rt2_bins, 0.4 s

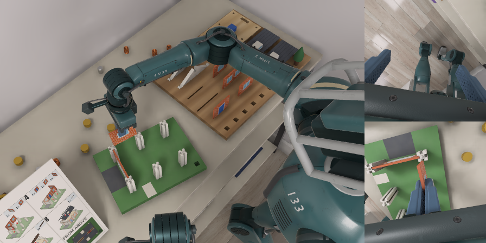R 575 -162 164, 8 8 -99, 65 -76 0, 3. L 349 187 261, 0 0 -100, 0 -100 0, 110. Base. Camera 295 368 1114, 10 -53 -84, -98 -18 0

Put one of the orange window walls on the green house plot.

0 128 128 123 128 128 128 255 128 128 128 128 128 128 0 128 128 128
